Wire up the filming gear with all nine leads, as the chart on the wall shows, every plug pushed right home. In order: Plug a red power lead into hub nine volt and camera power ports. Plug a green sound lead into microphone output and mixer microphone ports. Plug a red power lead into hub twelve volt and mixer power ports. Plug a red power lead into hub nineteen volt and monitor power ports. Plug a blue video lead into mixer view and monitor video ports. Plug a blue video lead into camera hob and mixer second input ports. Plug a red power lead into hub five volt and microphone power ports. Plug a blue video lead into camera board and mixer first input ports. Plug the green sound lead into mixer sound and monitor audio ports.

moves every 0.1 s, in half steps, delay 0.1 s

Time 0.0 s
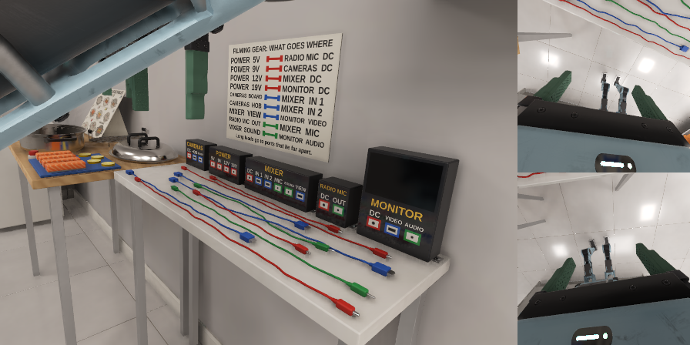C514 R470508354501600500573499432110e501475287 L417507444499600500574501433110e345474430

hold
R504504498 L502504496
R512510495500502500500 L505510489500498500500
R523518492502510498500 L512518483502490498500
R535526492503518494500 L522526478506482495500
R545530492505528491500 L528530477510472495500
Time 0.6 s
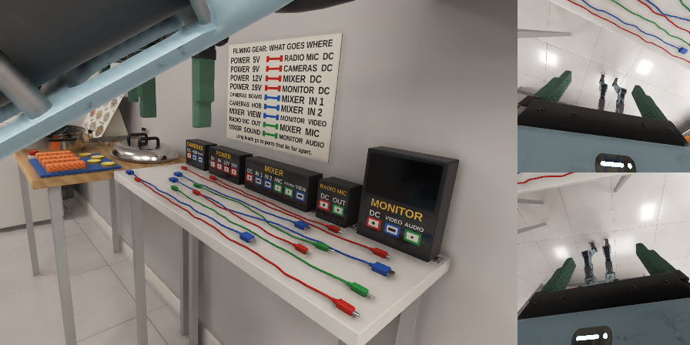C514 R474512352503600501569499427110e503477284 L419511440501600503579501438110e345474431

R548530493507534491487 L530532477510466495487
R550532495507536491500 L532532477509464493500
R554534497507536489469e507512473 L534534477511464493476e520508502
R558536496507538489500e507512473 L538538476511464493500
R560536496507538489460e508514475 L540540474509464493476
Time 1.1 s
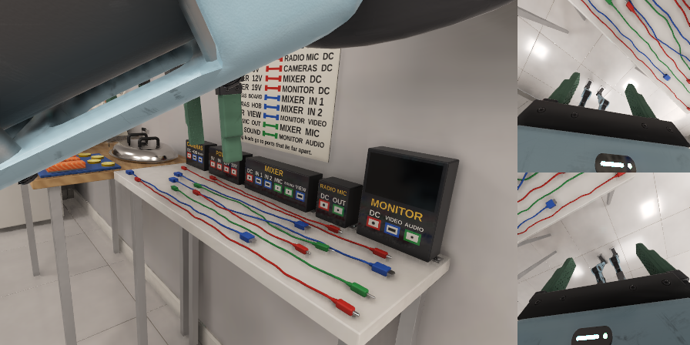C514 R488521351513599505541499409100e505481276 L428520434504599514594501467079e350475430

R562538494507536489460 L540540474509462493500
R562540494509536489460 L540542474511462493476e542514498
R562540496507536489469 L542542474511464493500e544520500
R564540498507536489471 L542542474509464493484e549512491
R564540498507538489500 L542542476509464493500e552500481
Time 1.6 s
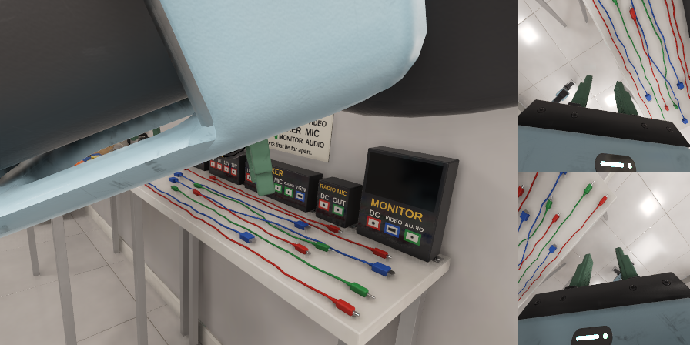C514 R505532349524597505507503400029e508486272 L439531427504597525600496501029e362477428

R562542494507536489496 L542542476511464493496e554502479
R560540496509536489500 L540542474511462493500e556504476
R558538496509536489500 L538542476511462493500
R556536498507538489500 L536540478511464493500
R554536497507536489500 L534538479509464493500
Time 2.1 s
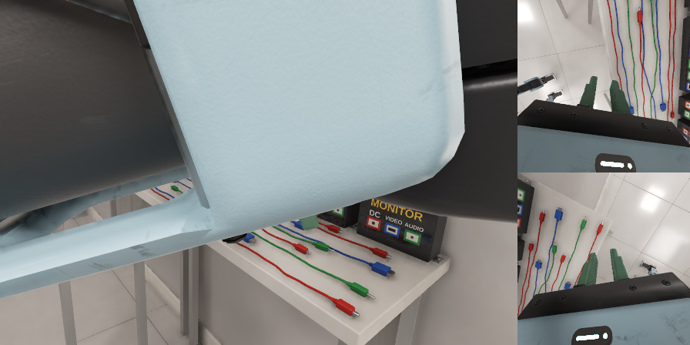C514 R521542348535594501474511404025e510491271 L450542421499593536593488534025e378478421

R552538497507534489500 L534540479509466493500
R552540497505528491500 L534540481509472493500
R542536500504518496500 L528538483506482495500
R526528499502508498500 L517530490502492498500
R512516499 L508518495
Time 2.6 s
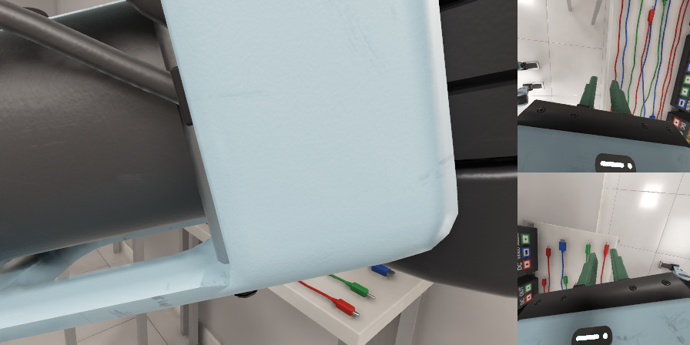C514 R533552347540592496455516412025e511496272 L458552417495591541583481552025e389483415

R504506500
hold
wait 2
B501501500
B503504499
L500500500 B505508498
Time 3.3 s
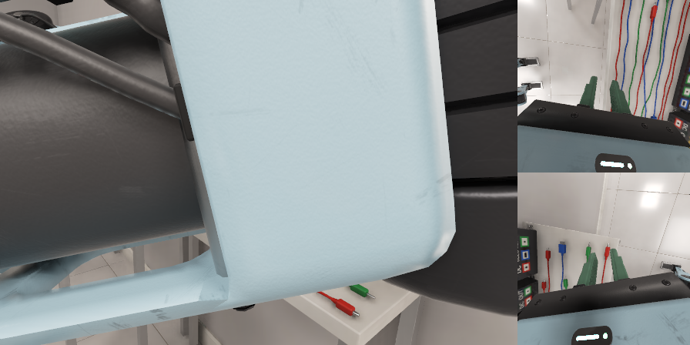C514 R534553348540592497455517412025e511496273 L458553417495591541583481552025e390484416

B508512497
B512516496
R500500502 B514519496
B516523495
B519526494
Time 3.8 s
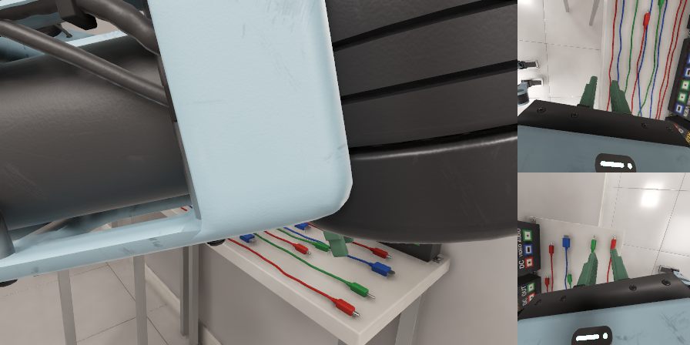C514 R532553356540592496453517413025e508496281 L457553427496591541584481551025e389484426

B521529493
B523531493
B524533492
B525535492
B526537492
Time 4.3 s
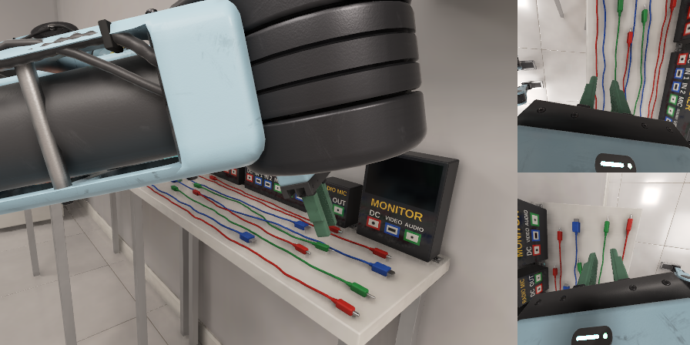C514 R529553372540592495451517414025e503496298 L456553445497591541585481548025e388484447

B527538491
B528538491
B529539491
B528539491
B527538491
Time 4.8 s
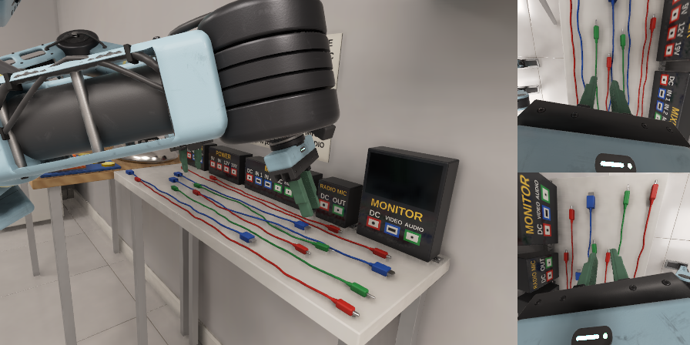C514 R526553392540592494448517416025e498496319 L456553467498591541587481545025e388484471

B527537491
B526535492
B525534492
B523532493
B521529493
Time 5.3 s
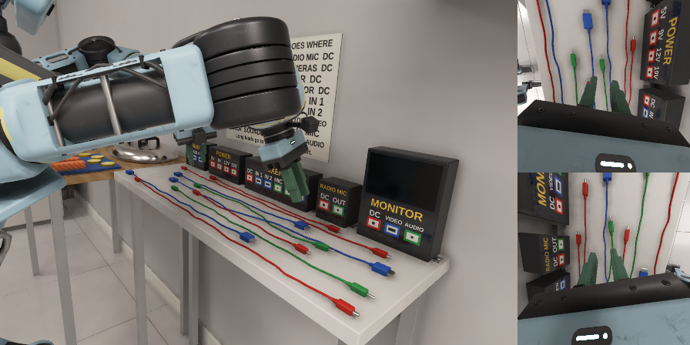C514 R524553411540592492446517418025e494496338 L456553488500591541588481543025e388484494

B519526494
B517523494
B514520495
B512517496
B509513498
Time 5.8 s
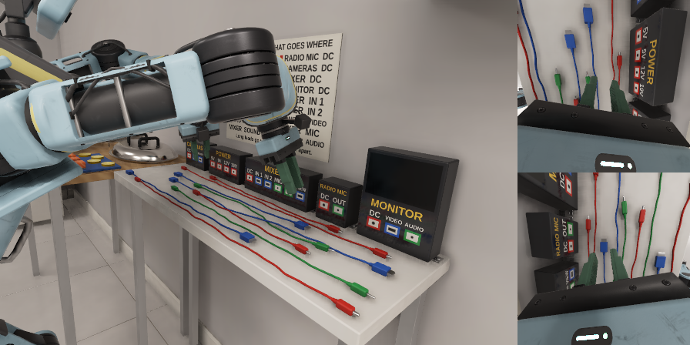C514 R523553422539591491444517419025e491496350 L457553501501591541589481541025e389484508

B506509498
B503505499
hold
hold
hold
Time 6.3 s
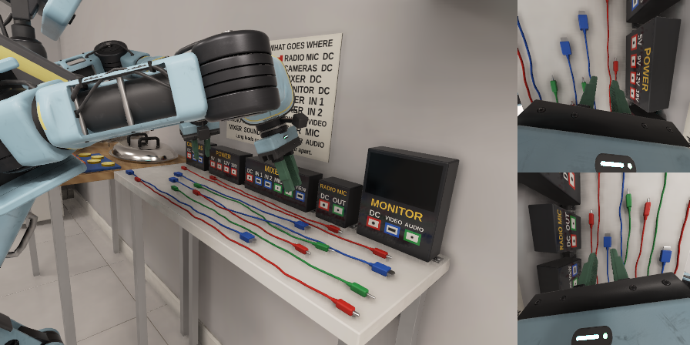C514 R523553424539591491444517419025e491496353 L457553503501591541589481541025e389484511

hold
hold
R507496493 L498496502
R521492484 L498492504
R549498483500498500500 L510500519500498500500
R573514489 L521516534
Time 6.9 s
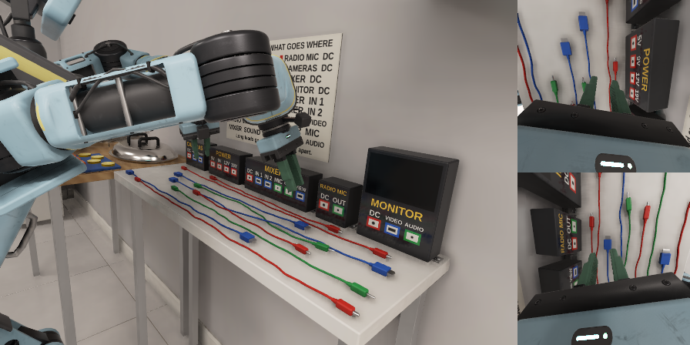C514 R526552422539592492444517419025e491497351 L457552504501591541589481541025e389484511

R572546495 L526546536
R554566501 L523568530500498500500
R530562503502498498500 L514562517
R510540503 L507540507
R500518500 L502518502
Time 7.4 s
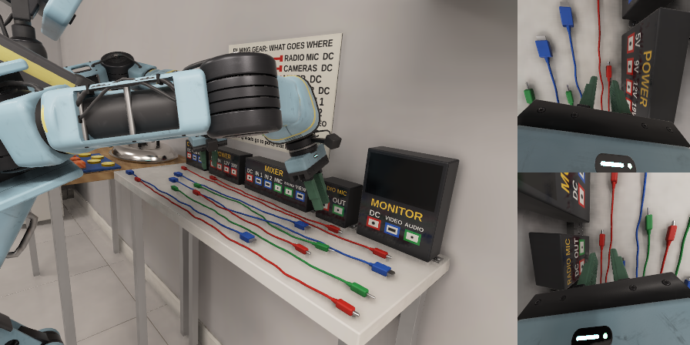C514 R540564421540591492445517418025e493503354 L462564511500591541589481542025e393493511

R500506500
L500500500
hold
hold
R504502498500502500500 L505500506500500502500
R512508495500504498500 L511504511500500504500
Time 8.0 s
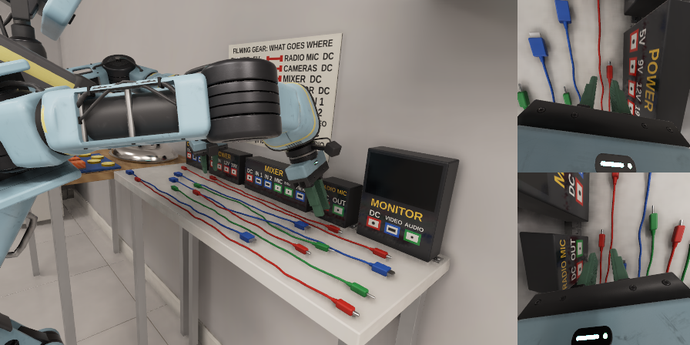C514 R540566421540591492445517418025e493504354 L462566511500591541589481542025e393494511

R520524496500504498500e501502506 L514520517500500504500
R524538498500504500500 L510536519500500504500
R520536500 L506538520
R514528501 L504528516
R508518499 L499516508
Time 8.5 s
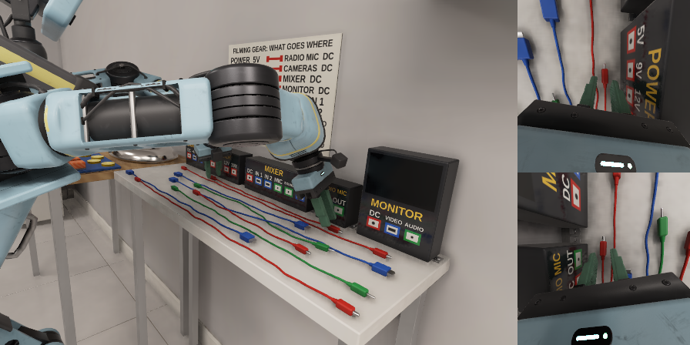C514 R545573421540591491443517420025e493506356 L465572516497591542589484542025e396500510

R504508500 L498508504
hold
hold
hold
R504506498500500500476 L500508502500500500475
hold
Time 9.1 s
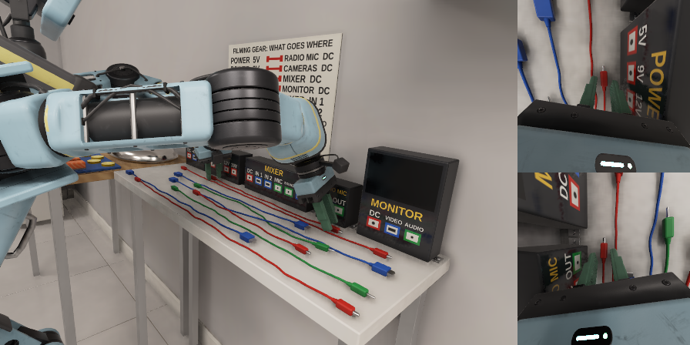C514 R546574420540591491443517420025e494507356 L465573516497591542589483542025e396500511

hold
hold
R502508502 L500508504
hold
hold
R500494498 L498494500
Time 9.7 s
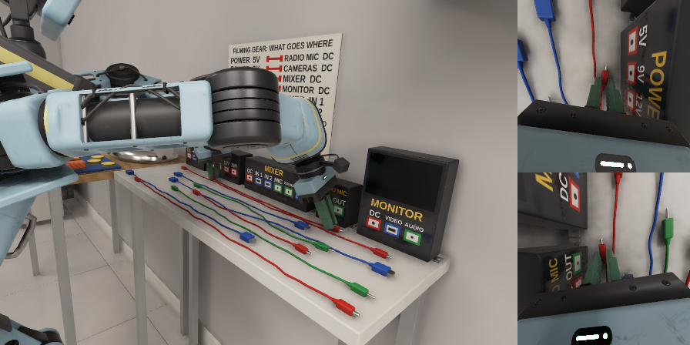C514 R546574420540591491443518420011e494507356 L465573516498591542589483542011e396500511

R496476496500498500500 L494478499
R484444498500492498500 L483448496500508502500
R468424503498482498500 L473426493500518504500e469440511
R457430516496472500500 L470430497502528504500e462442518
R451448531494466501500 L471450507500534504500e458458526
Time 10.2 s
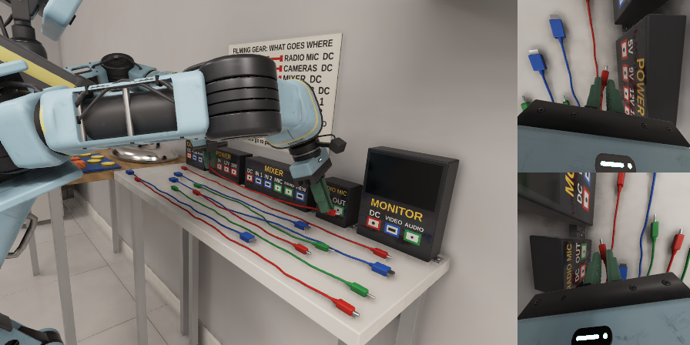C514 R540560421542591496454517413011e492501352 L460560515501591543594484531011e389489514

R440466548492462501500 L470466517501536506500
R432472563494462499500 L466472525501536506500
R425476572494464499500 L463476530500536504500
R421482578494466501500e499476550 L461482532500534504500
R420490582496468500500e498478560 L461488534500532504500
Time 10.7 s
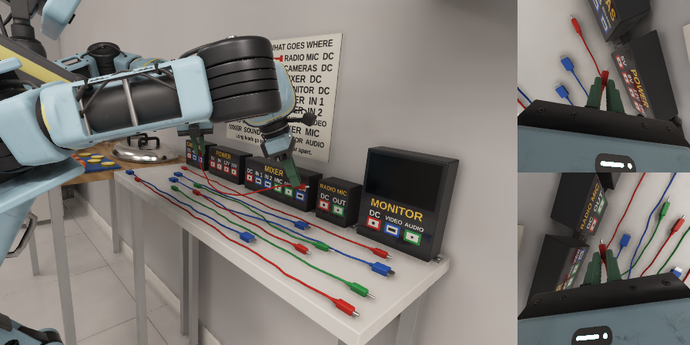C514 R522553438542591504485511402011e492496360 L450553521511591541599489498011e375483524

R422494584496470500500e496482565 L463492536500528504500
R422496584496472502500e495488571 L466496538500526504500
R422498584496472500500e491488575 L466498538500526504500
R422500584496474500500e486486578 L466498540502526504500
R422502584496474500500 L466500540502524504500
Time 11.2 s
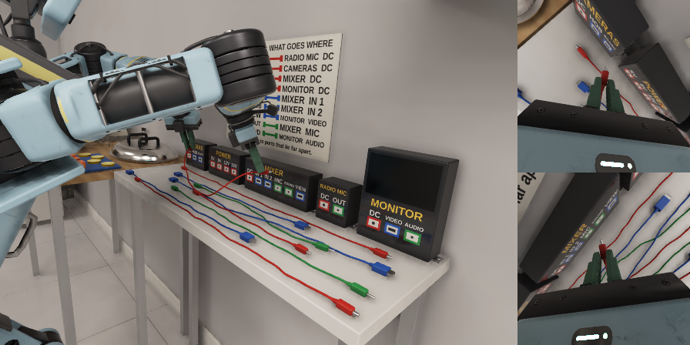C514 R501552462540591512512507401011e490492379 L441551531518591537596493472011e360483532

R422502586498474500500 L466502540500524504500
R424504586498474500500 L468502539500526502500
R424506586496474500500 L468504539500526504500
R424508586496472500500 L466508540500526504500e449510517
R424510588498470500500 L468510539500528504500
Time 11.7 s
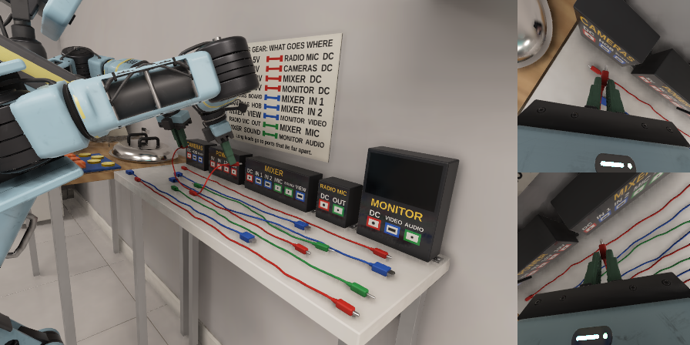C514 R480553485536592517536504407011e482492402 L432553542523592533587496450011e346487538

R424514586498468500500 L468512541502530504500
R426518586496466500500 L470516541502532504500
R430524585496466500500e447520578 L472522541500532504500
R439536578498472498500 L478536540500528504500
R454546565498478498500 L485546536500522504500
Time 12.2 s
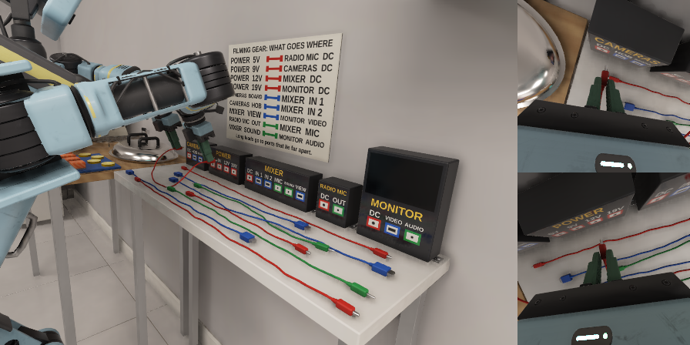C514 R461559508530593523561500421011e470498423 L424559552528592526569499428011e334493542

R478546542 L496544524
R498536518 L503534512500504500500
R504518504 L504518504
hold
R500500500
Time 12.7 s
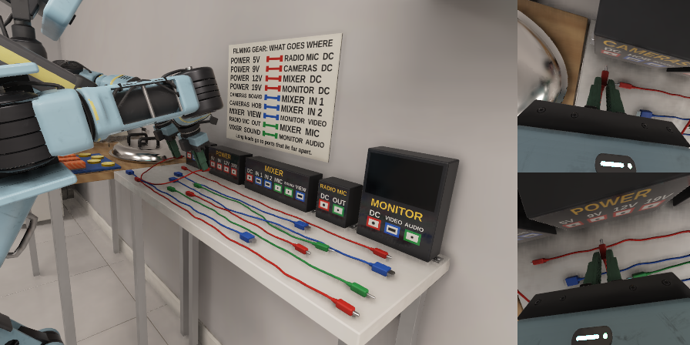C514 R459566514529593524565500424011e466503428 L424566556529593524565500424011e334497543

hold
hold
hold
R504498502 L502500500
R509498505 L506502503
R515498511 L509502507502500500500e512496499
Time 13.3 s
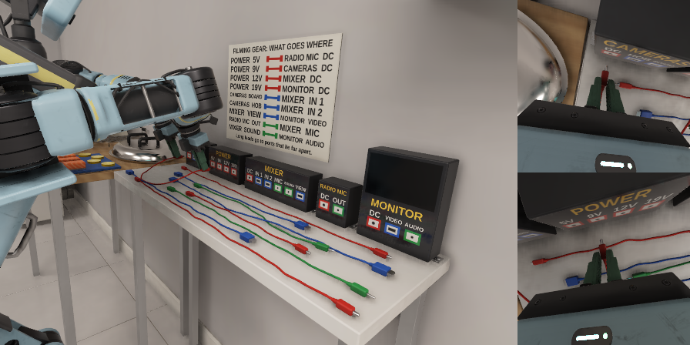C514 R459566514529593524565500424011e466503428 L425566556529593524565500424011e335497543

R517498514500502498500 L511502509e514490497
R520498516 L513500509e516498498
R518502516 L511500509e510502499
R520498516 L513500511
R515500513 L513500511
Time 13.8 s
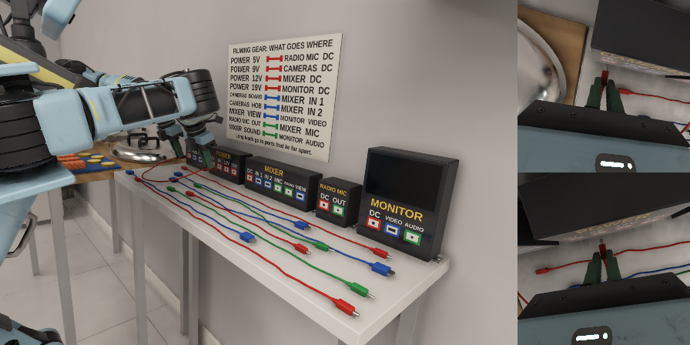C514 R464566518530593524564499423011e464505430 L427566558529592525565500424011e338497543

R511498511 L511498509
R509500509 L511500509
hold
hold
R504502504 L502504504
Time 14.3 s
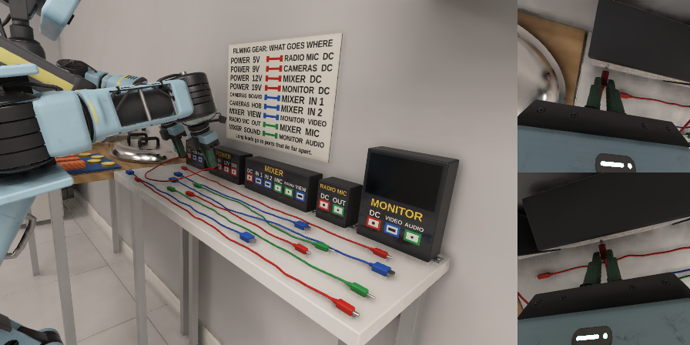C514 R465566519529593523564499423011e462506431 L429566559528593525565501424011e340497543

R502502502 L502504502
R504502504 L502506504
R507504505 L505506506
R511504511 L511506509
R518504516 L516506515
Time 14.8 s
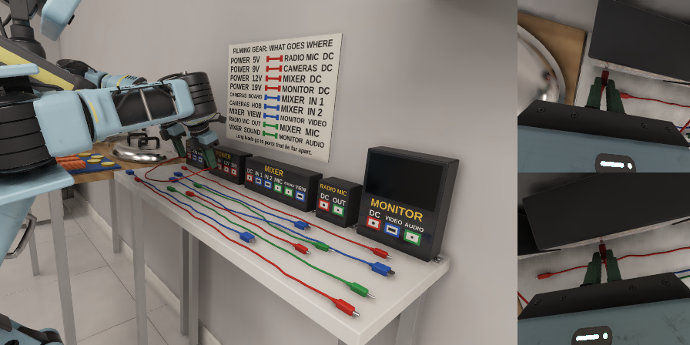C514 R465566519530593523564499423011e462506431 L429566559529592525565501424011e340497543

R522504520 L520508518
R524504522 L524506522
R524506522 L526506524
R522506522 L526506524
R524506522
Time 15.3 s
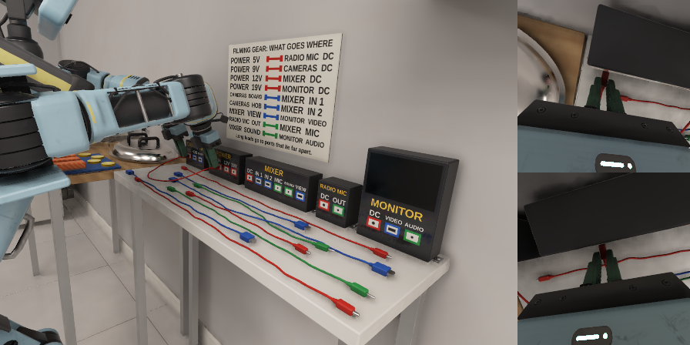C514 R467566520528594521564498423011e460507433 L430566561526593524565501424011e343498542

R522506520
R516508515 L515506513
R511508509 L509506507
R509508507 L509506507
L509506507
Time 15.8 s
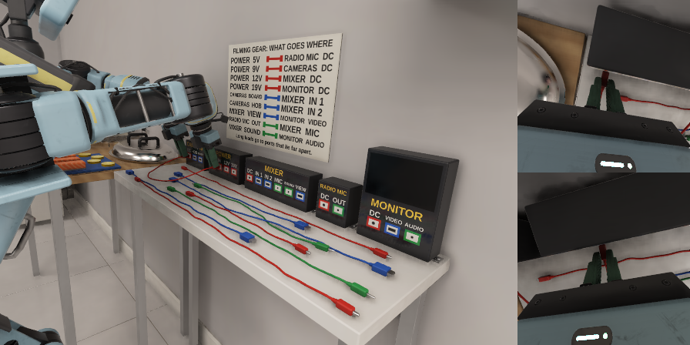C514 R467566520529593522564498423011e462506432 L430566561527593525565501424011e341497543

hold
hold
R502504504500500500500 L502504504500500500500
hold
hold
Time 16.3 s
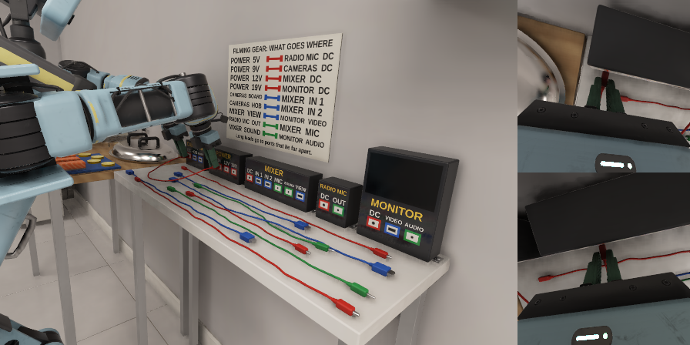C514 R467566520529593523564498423011e462506432 L430566561527593525565501424011e341497543

hold
R500502502 L500502502500500500500
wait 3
R500500500 L500500500
hold
hold
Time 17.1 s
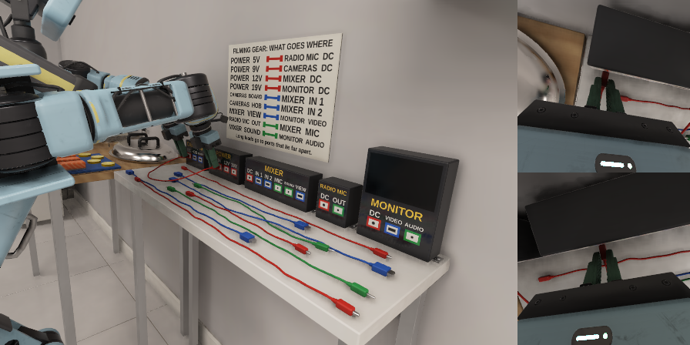C514 R467566520529593523564499423011e462506431 L430566561528593525565501424011e341497543

hold
R500500500500500500510 L500500500500500500510
L500500500500500500509
hold
hold
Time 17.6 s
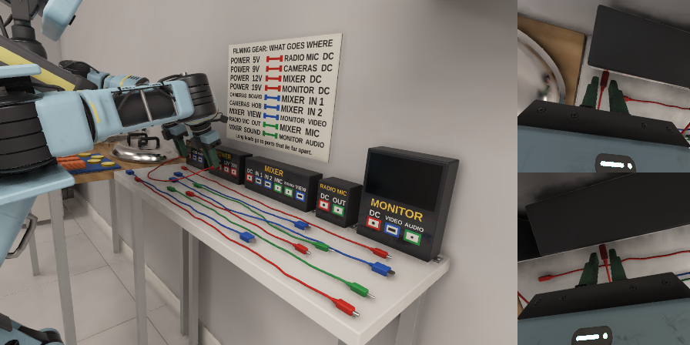C514 R467566520529593523564499423021e462506431 L430566561527593525565501424020e341497543

hold
R504492502502500500500 L502492502502500498500
R508480499502502500500 L504480500
R512460477500506500500 L501460490502494498500
R515446450500512500500 L496446476500486500500
R520452438500520500500 L493450471500474500500
R522468438500528500500 L495466470500466500500
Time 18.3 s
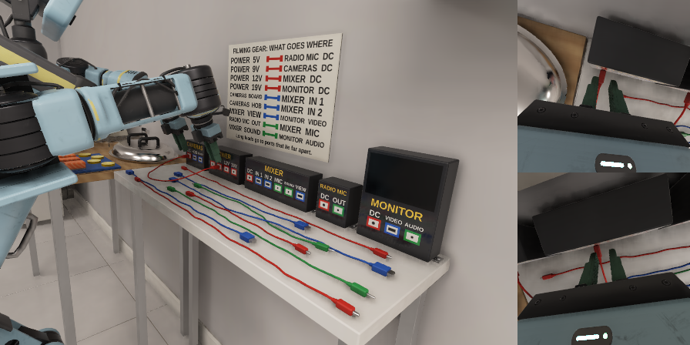C514 R470556513531592522559499419021e468499424 L430557558527592528570501429020e340492541

R522480442498532500500 L497480474498462500500
R525484443498534500500 L498486476498462500500e525472486
R524488441500534500500 L498488476500460500500e527474485
R524490437500532500500 L497488474500460500500e527490491
R526492435498532500500 L497490472498460500500e526502495
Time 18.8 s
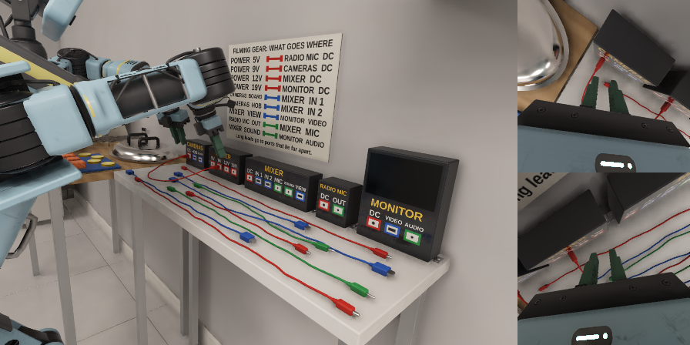C514 R476551497537592512533500406021e475493415 L429551551516592535591500459020e346487538

R528494435498532502500 L497496472498462500500e527500493
R528496433500532502500 L497498472500462502500e531498491
R529496431500534500500 L499496470500462500500e533490487
R530498433500532500500 L499498470498462500500
R530500433498532500500 L499500472498460500500
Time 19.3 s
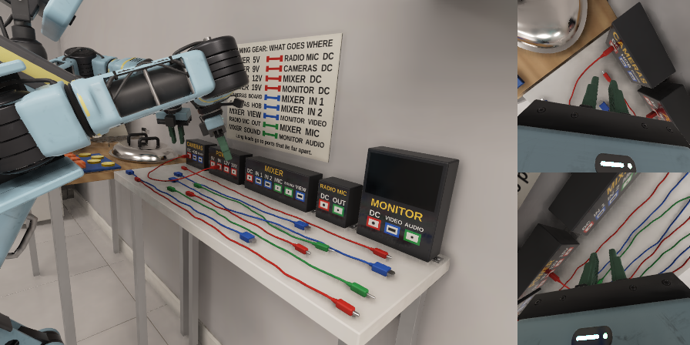C514 R483550479538592501503500400021e481490403 L428550543503592538600500493020e354485535

R530502433498532500500 L499502472500460500500
R530504433500532500500 L497504472500462500500
R530504435500532500500 L497504472500462500500
R528504437498534500500e514496456 L499506472498462500500
R526506439500534502500e512496459 L499506474498462502500
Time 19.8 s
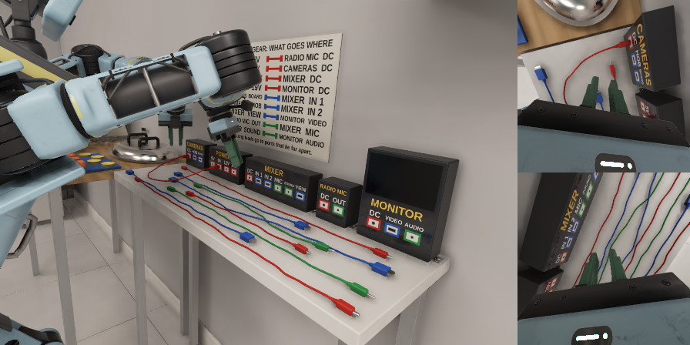C514 R491550461537592490473500404021e486490390 L428550536489592536595500530020e362485532

R525506443500532502500 L500508476500462500500
R525508443498532500500 L500508476500460500500
R525508445498532500500 L498508478498460500500
R527512445500530500500 L498510478498464500500
R526514441500526500500 L500514476500468500500
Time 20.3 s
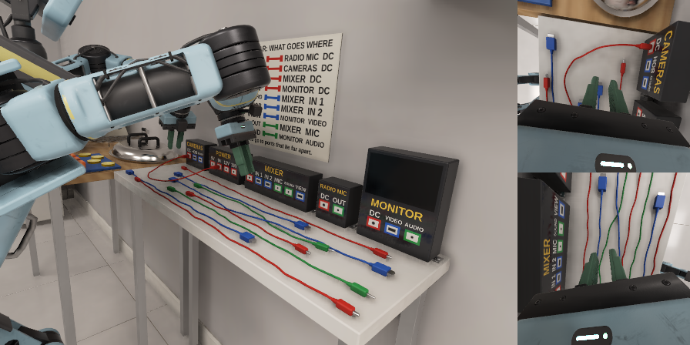C514 R498552446531593479446500416021e489491380 L428552529477593529578500562020e368486529

R521516452500518500500 L500516478500480500500e517500490
R515514468 L499516486
R507510485 L499510494
L500504498500500500500
hold
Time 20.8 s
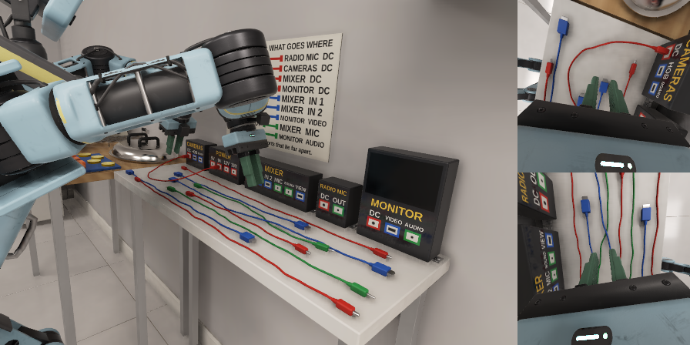C514 R502556436529593476437500422021e491493373 L427556525474593526570500571020e370486528

hold
hold
B500498500
R500500500 B500493500
B500487500
B500481501
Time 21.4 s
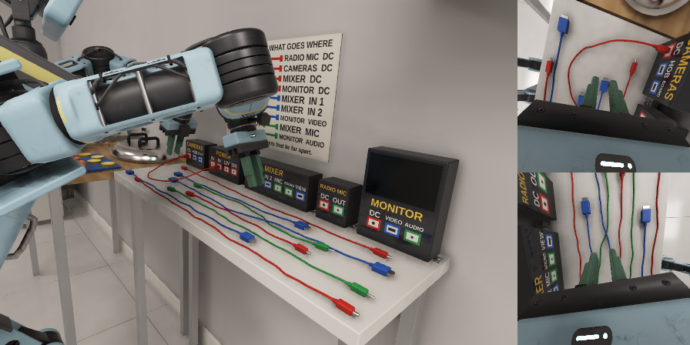C514 R503556435529593476437500422021e492493371 L429556524474593526570500571020e372486526

B501477501
B501473501
B500469501
B500466501
B500465501
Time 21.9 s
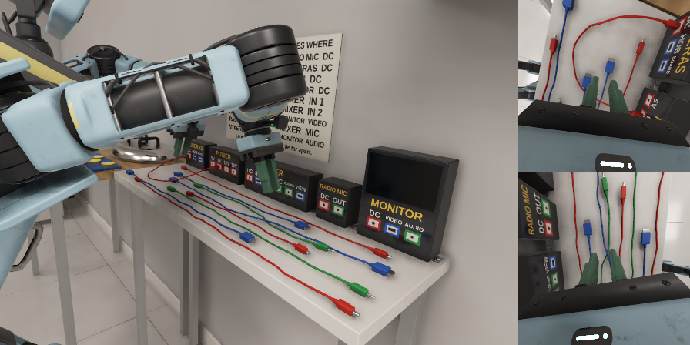C514 R513556423529593476437500422021e503493360 L439556512473593526570500571020e381486515

B500464502
B501464502
B501464501
B500466501
B500468501
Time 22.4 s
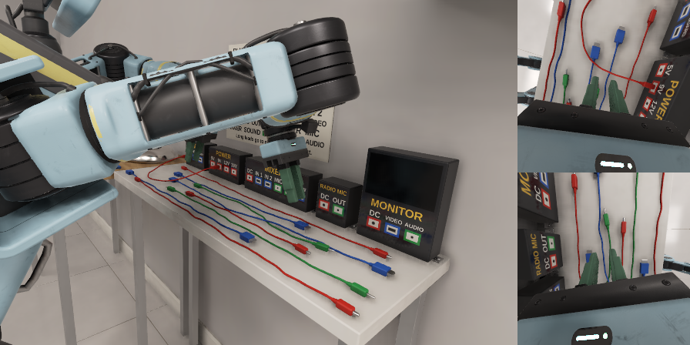C514 R526556409529593477438500422021e515493346 L451556498473593526570500572020e393486500

B500472501
B500476501
B500481501
B501485501
B501491500
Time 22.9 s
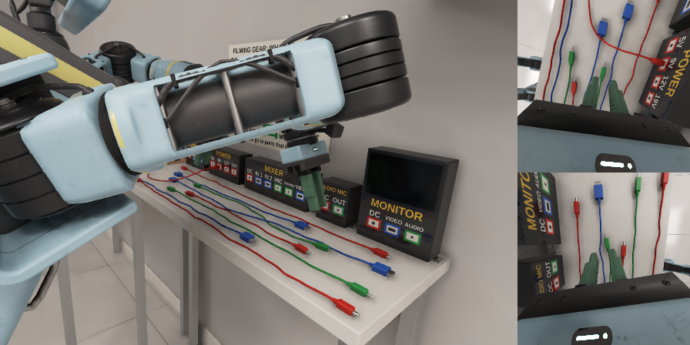C514 R534556401529593477438500421021e524493338 L458556489473593526569500572020e401486491

hold
hold
hold
hold
hold
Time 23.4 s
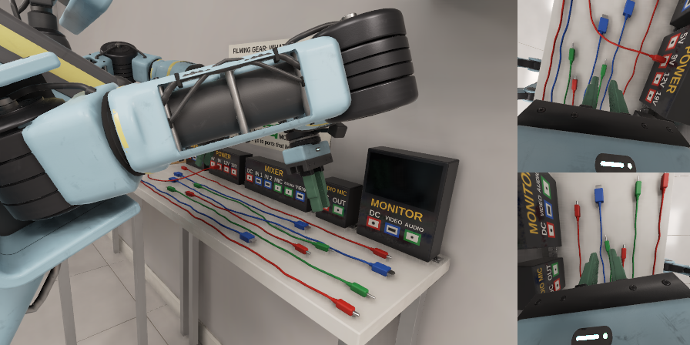C514 R534556401530593477438500422021e524493337 L459556489473593526569500572020e402486491

R498508498500500500497 L498506502
R496514498 L494514505
R494524497500502500500 L493528507
R494534497500504500500 L491542509
R496542496498504500500 L489554511500500502500
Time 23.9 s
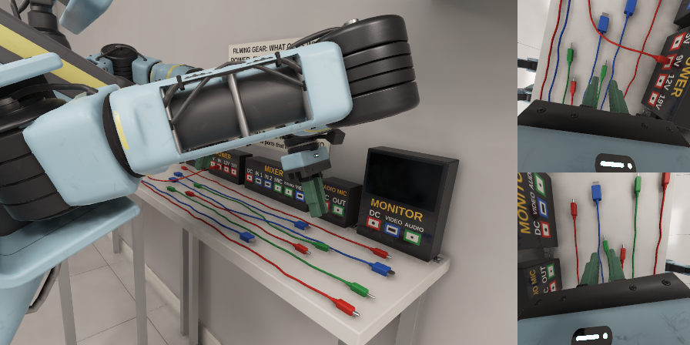C514 R533561400529593476437500422018e525495337 L458561490473593526569500572020e401489492

R500548496498504500500 L491556511
R504552496 L491552509
R505552493 L493546507
R506540495 L492534505
R506526495 L496520504
